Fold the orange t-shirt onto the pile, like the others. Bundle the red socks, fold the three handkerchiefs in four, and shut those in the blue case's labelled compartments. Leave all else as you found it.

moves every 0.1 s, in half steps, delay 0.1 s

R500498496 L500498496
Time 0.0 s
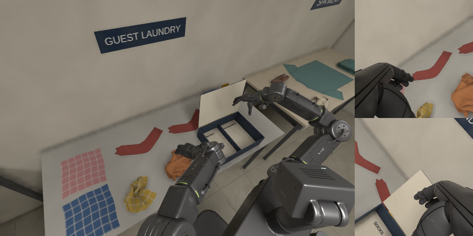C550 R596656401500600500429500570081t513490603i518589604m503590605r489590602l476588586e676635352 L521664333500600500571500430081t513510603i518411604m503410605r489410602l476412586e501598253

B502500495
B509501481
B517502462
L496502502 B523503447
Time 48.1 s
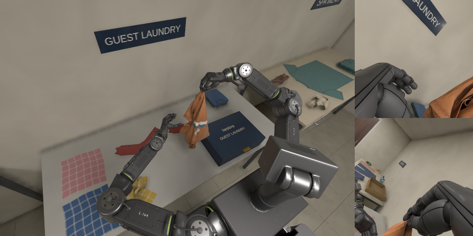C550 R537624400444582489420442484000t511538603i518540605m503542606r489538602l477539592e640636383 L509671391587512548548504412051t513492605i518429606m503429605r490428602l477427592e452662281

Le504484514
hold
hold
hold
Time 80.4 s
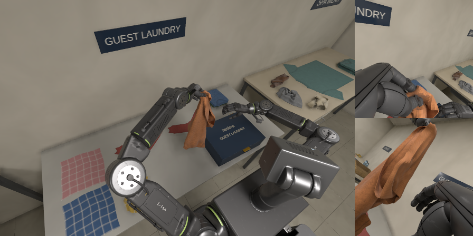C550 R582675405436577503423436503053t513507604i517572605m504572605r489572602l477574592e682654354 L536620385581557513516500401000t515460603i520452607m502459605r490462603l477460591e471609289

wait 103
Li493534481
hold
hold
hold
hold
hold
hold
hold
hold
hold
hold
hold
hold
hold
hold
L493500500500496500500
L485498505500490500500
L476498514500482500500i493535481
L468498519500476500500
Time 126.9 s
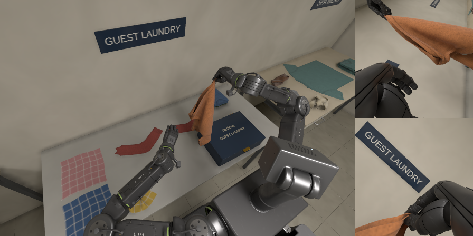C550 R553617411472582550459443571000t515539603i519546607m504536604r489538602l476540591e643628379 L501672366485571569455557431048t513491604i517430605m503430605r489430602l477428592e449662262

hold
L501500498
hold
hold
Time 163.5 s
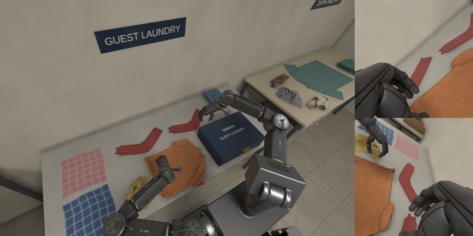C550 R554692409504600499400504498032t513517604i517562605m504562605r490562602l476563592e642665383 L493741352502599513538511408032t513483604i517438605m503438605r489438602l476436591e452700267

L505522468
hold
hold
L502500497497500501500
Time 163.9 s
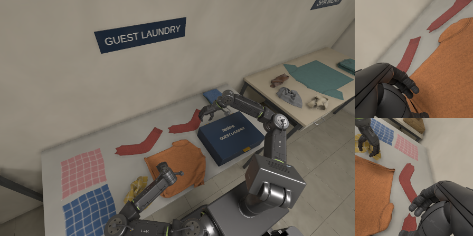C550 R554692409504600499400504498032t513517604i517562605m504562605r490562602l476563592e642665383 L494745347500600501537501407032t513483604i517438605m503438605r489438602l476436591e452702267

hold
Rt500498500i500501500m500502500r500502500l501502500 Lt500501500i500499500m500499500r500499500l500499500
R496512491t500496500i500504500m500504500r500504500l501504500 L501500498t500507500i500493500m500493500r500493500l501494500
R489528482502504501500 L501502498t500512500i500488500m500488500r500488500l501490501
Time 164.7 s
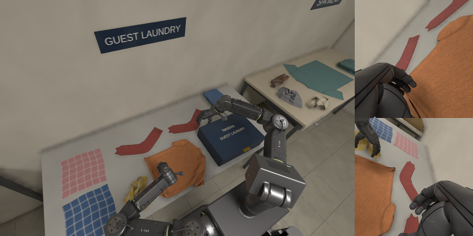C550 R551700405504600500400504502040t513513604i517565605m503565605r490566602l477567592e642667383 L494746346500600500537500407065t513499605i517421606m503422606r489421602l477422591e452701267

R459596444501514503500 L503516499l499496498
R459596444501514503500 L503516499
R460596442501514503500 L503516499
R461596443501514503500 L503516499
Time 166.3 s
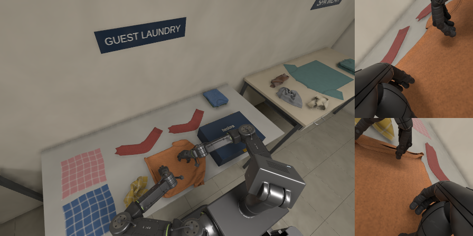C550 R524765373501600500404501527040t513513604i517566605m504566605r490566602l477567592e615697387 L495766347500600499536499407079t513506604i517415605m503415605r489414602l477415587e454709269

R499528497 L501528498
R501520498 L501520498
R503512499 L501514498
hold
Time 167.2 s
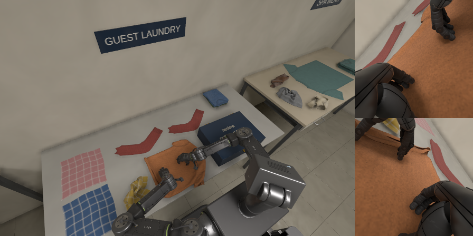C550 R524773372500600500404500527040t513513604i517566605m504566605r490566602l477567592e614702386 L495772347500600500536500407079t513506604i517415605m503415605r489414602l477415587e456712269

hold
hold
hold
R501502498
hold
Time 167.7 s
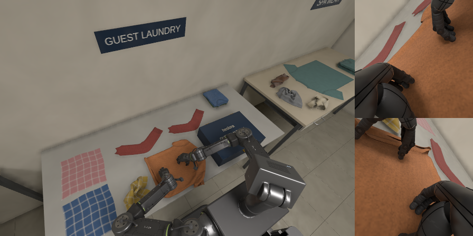C550 R524773372500600500404500527040t513513604i517566605m504566605r490566602l477567592e614703386 L495772347500600500536500407079t513506604i517415605m503415605r489414602l477415587e456712269

R501502498
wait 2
R503502499
R503504499
hold
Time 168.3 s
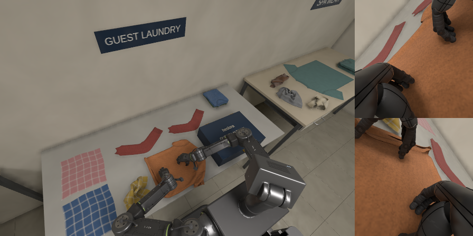C550 R524774372500600500404500527040t513513604i517566605m504565605r490566602l477567592e614703385 L495772347500600500536500407079t513506604i517415605m503415605r489414602l477415587e456712269

hold
L500500496
L501502491
Ri501500500 L500506484
L497508477
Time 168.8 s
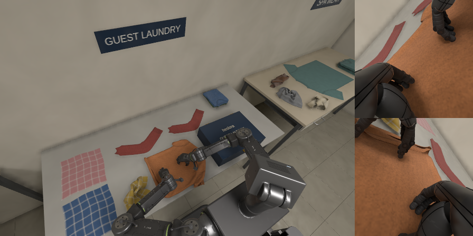C550 R524774372500600500404500526040t513513604i517566605m504565605r490566602l477567592e614703385 L495772347500600500536500407079t513506604i517415605m503415605r489414602l477415587e456712268

Ri501500501 L490506478
L482502480
Rt500500501 L476500481
L473498482
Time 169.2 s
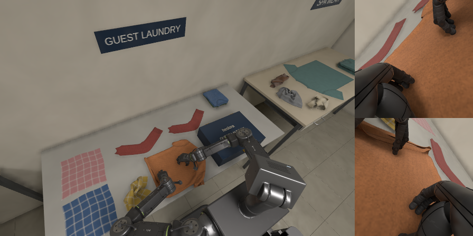C550 R524774372500600500404500527040t513513604i518565606m504566605r490566602l477567592e614703385 L493773343500600500536500407079t513506604i517415605m503415605r489414602l477415587e455710263

L473498482
Rm499500500 L473498482
L473500482
L473500482
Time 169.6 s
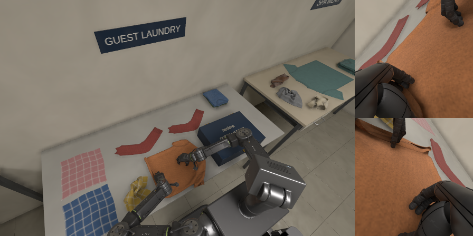C550 R524774372500600500404500527040t513513605i518565606m503565605r490566602l477567592e614703385 L488773340500600500536500407079t513506604i517415605m503415605r489414602l477415587e454708258

Rt500500499i500500499 L473498482
L473498482
L475498483
Ri499500500m500500501 L473500482
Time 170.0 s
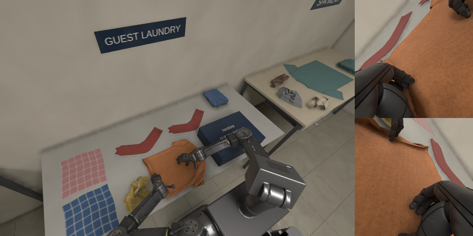C550 R524774372500600500404500527040t513513604i518565605m503565605r490566602l477567592e614703385 L483773337500600500536500407079t513506605i517415605m503415605r489414602l477415587e453705254

Rm501500501 L475500483
L473498482
L473498482
L473496482
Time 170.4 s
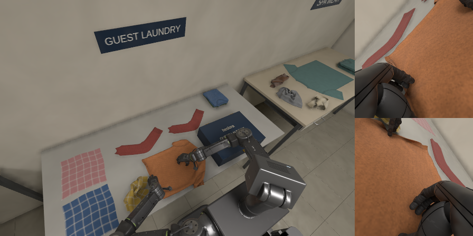C550 R524774372500600501404500526040t513513604i517565605m503565605r490566602l477567592e614703385 L478773334500600500536500407079t513506605i517415605m503415605r489414602l477415587e453703251

L475494483
Ri501500500m500501500 L476486486
L478466494e495470488
L481442505
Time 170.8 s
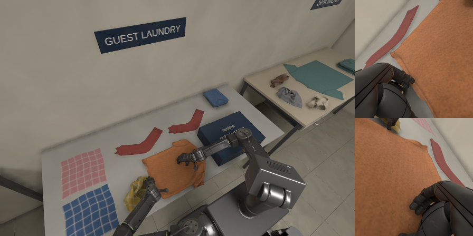C550 R524774372500600501404500527039t513513604i518565605m503565605r490566602l477567592e614703385 L473771332500600500536500407079t513506605i517415605m503415605r489414602l477415587e452699246

Rt500500501 L482422515498504499500
Ri500500501 L485412519496510500500
Rm500501501 L485406521494520499500
L486400524492528498500
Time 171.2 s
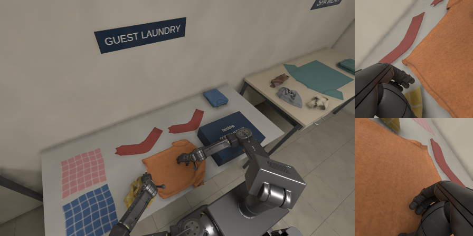C550 R524774372500600500404500527039t513513605i518565606m503565605r490566602l477567592e614703385 L470757335500600498531498405079t513506605i517415605m503415605r489414602l477415587e451692245

L488396525492532498500
Ri500501500 L488396525492532498500
Rt500500499 L492412521492526498500
L493432517494520499500
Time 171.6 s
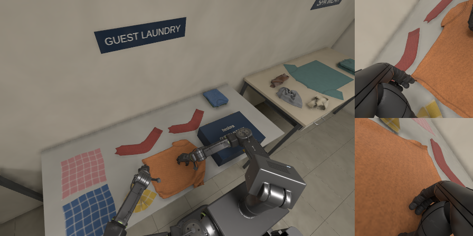C550 R524774372500600500404500527039t513513605i518565606m503565606r490566602l477567592e614703385 L467741338501600493515493401079t513506605i517415605m503415605r489414602l477415587e451688246

L498460508496512500500
Ri500501499
Rm500502500
hold
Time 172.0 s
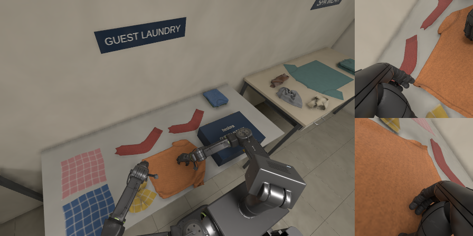C550 R524774372500600501404500527040t513513604i518566605m503565605r490566602l477567592e614703385 L467734340500600491507491401079t513506605i517415605m503415605r489414602l477415587e450687248

L502500501500500500500
hold
hold
Rt500499501i500500501
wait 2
L500498500
hold
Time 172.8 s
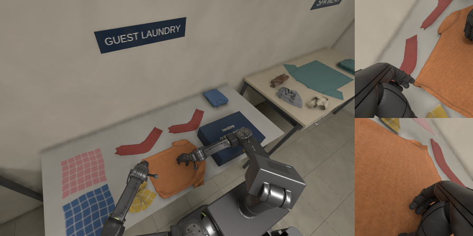C550 R524774372500600500404500527040t513513605i518565606m503566605r490566602l477567592e614703385 L467734340501600491507491401079t513506605i517415605m503415605r489414602l477415587e450687248

hold
Rm500501501
L503500499
hold
Rt500502499i500498499m500499500r500499500l500498500 L502500501t500499500m500502500r500501500l500501501
R502494501t500506499i500497500m500498500r500494500l500494500e496490502 L500504512500496500500t500493500i500505500m500507500r500507500l500506503
R503482502500502500500t501521495i500489498m500494498e500484504 L495512525502492501500t500488500i500510500m500512500r500511500l500510504
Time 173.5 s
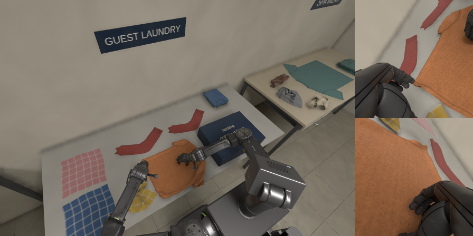C550 R524774372500600500404500527037t513515604i518564605m503565605r490564602l477565592e614703386 L466735341501600491508491401075t513504605i517416606m503417605r489416602l477417588e450687249

R502466504500506500500t503533489i500482496m500490497r500495500e503478506 L493522540504486500500t500489500i500510500m500512500r500511500
R504456505500508500500t500497501i500501500m500499500r500501500l500502500e503476506 L491528548504482500500t500490500i500509500m500512500r500511500l500510502
R503450506500510500500 L489530554506478501500t500489500i500510500m500512500r500512500l500512501
R505450512500510500500 L489534558505476503500t500489500i500510500m500511500r500512500l500511500
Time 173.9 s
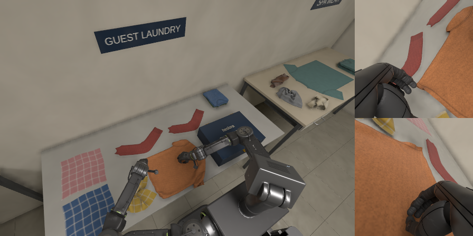C550 R524768373500600501405500530012t514532601i518555604m503559604r490561602l477563592e615700386 L465739347502600492516492402051t513493605i517427606m503430605r489428602l477428592e449689253

R504462514500508500500 L492526546505480503500t500495500i500509500m500505500r500505500l500504500
Ri500501500 L496514528t500497500i500505500m500503500r500504500l500502500
R502492504 Lt500498499i500503499l500501500
Lt501485497i500509498m500506499
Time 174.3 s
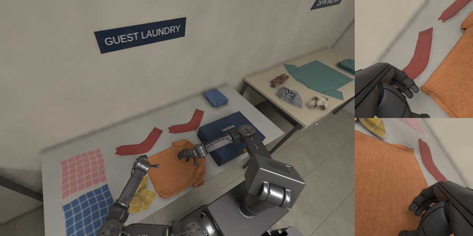C550 R524763375500600500406500534033t513517605i518562605m503562605r490562602l477564592e616697387 L463743355501600494526494404035t513485605i517437606m503438605r489437602l477435592e450692261

R501498498 Lt500499500i500502500m500501500
Lt501489498i500507499m500503499
R503498511500504500500 L501502505500498500500t499506501i500497501m500498500
R504494533500510500500 L500512516500496500500
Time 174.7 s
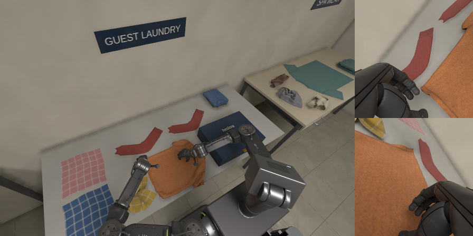C550 R524762375500600500406500534033t513517605i518562605m503562605r490562602l477564592e616696387 L463743355501600495527495404021t514476603i517443605m503441605r489438602l477437592e450692262

R504490558500520500500 L497522529502492501500
R504488576498530499500 L498530540503488502500
R504488593498536499500 L495534548503484502500
R505486600498540499500 L493538552503482502500
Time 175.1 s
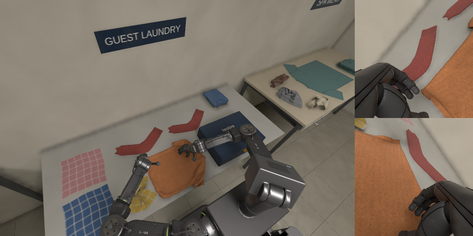C550 R525761385501600499411501546033t513517605i518562605m503562605r490562602l477564592e617696387 L462747360501600496531496405030t512482604i517439606m503439605r489438602l477437592e450694266

R504486604498542499500e487488502 L492540553503482502500
R505484607499542497500 L493540556505482503500
R504488604501542498500 L494542554505482503500
R504494597501542498500 L494544550505482503500
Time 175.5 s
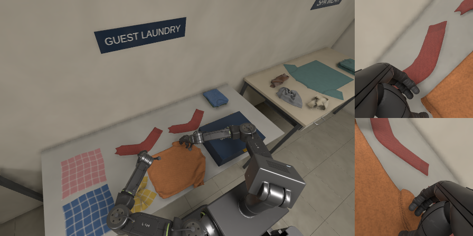C550 R525758406502600497428503569033t513517605i518562605m503562605r490562602l477564592e615693388 L460755372500600498543498410030t512482604i517439606m503439605r489438602l477437592e453700278

R502506584501534498500 L494544543503484502500
R500522567500522500500 L493548533
R497536549 L493550524502496501500
R494546534 L495548516
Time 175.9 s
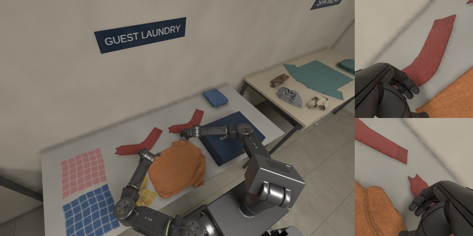C550 R525762419502600496439504579033t513517605i518562605m503562605r490562602l477564592e610696387 L459764378500600499549499413030t512482604i517439606m503439605r489438602l477437592e457705285

R494548522e473522491 L498544508
R497544512 L500538504
R500538507 L499530502
R502530501 L500524500
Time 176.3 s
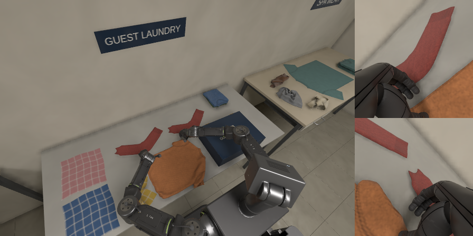C550 R524770423502600497439504579033t513517605i518562605m503562605r490562602l477564592e607699386 L458771380500600499549499413030t512482604i517439606m503439605r489438602l477437592e459709286

R501524498 L501518498e504504509
R501520498 L501516498
R501514498 L501510498
R501508498
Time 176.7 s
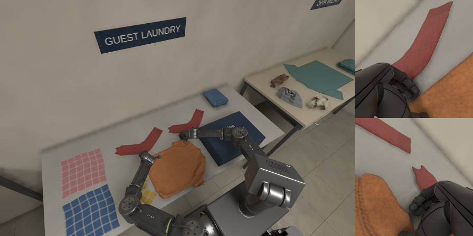C550 R524773423502600497439504579033t513517605i518562605m503562605r490562602l477564592e606701385 L458774380500600500549500413030t512483604i517439606m503439605r489438602l477437592e459709287

hold
L501502498
Rt500499500
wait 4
R501502498
Rt500499499
hold
Lt501500501
hold
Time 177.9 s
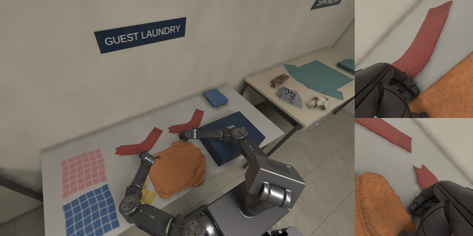C550 R524774423502600497439503579034t513516604i518562605m503562605r490562602l477564592e606702385 L458774380500600500549500413030t512482605i517439606m503439605r489438602l477437592e460709287

Rt500501500i500499500m500498500r500498500l500498500 Lt501498500i500503499m500501500r500503500l500502500
R502500497t500504501i500496500m500495500r500495500l500495500 L502502497t500494500i500506500m500504501r500506500l500505500
R503500495 Lt500494500
Ri500496500m500495500r500495500l500495500 L503502495t500494500i500504500m500505500r500506500l500505500
R506500494t500504500i500496500m500495500r500495500l500495500 L503502495t500494500i500506500m500506500r500506500l500505500
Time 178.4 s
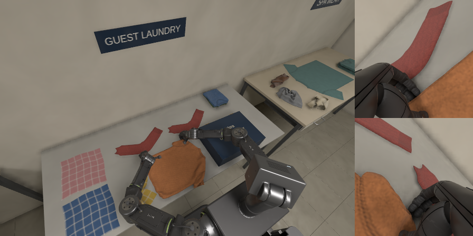C550 R524774423502600497439503579029t512518604i518560605m503559605r490559602l477560592e606702385 L458774380500600499549500413024t512480605i517444606m503442606r489443602l477441592e459709287

Rt500505500i500496500m500495500r500495500l500495500 L503502495t500494500i500506500m500506500r500506500l500505500
R506502494t500505500i500496500m500495500r500495500l500495500 L503502495t500494500m500505500r500506500l500506500
R506502494t500505500i500496500m500495500r500495500l500495500 L503502495t500493500i500506500m500506500r500506500l500506500
R506502494t500505500i500496500m500495500r500495500l500495500 L503502495t501493500i500506500m500506500r500506500l500506500
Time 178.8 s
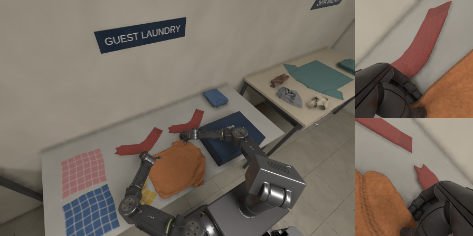C550 R525774422502600497439504579018t512523605i518555605m503552605r490552602l477554592e607702385 L459774379500600500549500413011t512474605i517450606m503449606r489450603l476447592e459709286

R505502496t500505500i500496500m500495500r500495500l500495500 L503502495t501493500i500506500m500506500r500506500l500506500
R505502496t500505500i500496500m500495500r500495500l500495500 L503504495t501492499i500507499m500506499r500506499l500506500
R505502496t500506500i500496500m500495500r500495500l500495500 L503504495t500491499i500507498m500507499r500506499l501506500
R506502494t500506500i500495500m500495500r500495500l500495500 L503504495t500491499i500507498m500507499r500505500l501506500
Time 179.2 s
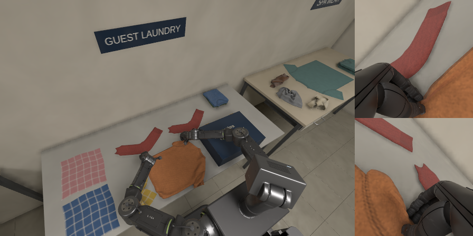C550 R526774421502600497439504579008t512528605i518550605m503547605r490546602l477548592e608702385 L459774378500600500549500413001t512469606i517456606m503455606r489458602l476455592e459709286

Rt500506500i500495500m500495500r500495500l500495500 Lt500496499m501507499
Rt500507500i500495500m500494500r500495500l500495500 Lt502479492i499512495m501507496
Rt500507500i500495500m500494500r500496500l500495500 Lt505460480i497523489m502513493
Rt500508499i500494499m500495499r500497500 Lt508448464i496529482m502517489
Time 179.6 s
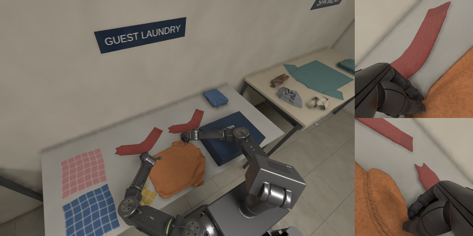C550 R526774420502600497439504579000t512532606i518546606m503542606r490540602l476542592e608702385 L460774378500600500549500413000t513468606i518456606m503457607r489462603l477460592e459709285

Rt500504498i500493498 Lt508449465m502516490
Rt501514496i499493498m501495497
Rt503532486i498484493m501490494 Lm502514491
Rt506547473i497477488m502486492
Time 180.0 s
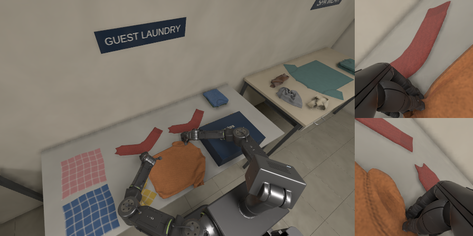C550 R526774420502600497439503579000t513532606i518543606m503541607r490538602l477539592e608702385 L459774378500600500549500413000t514465606i519455606m503460606r489462603l477460592e459709285

Rt508551465i497473484m501484490
hold
hold
hold
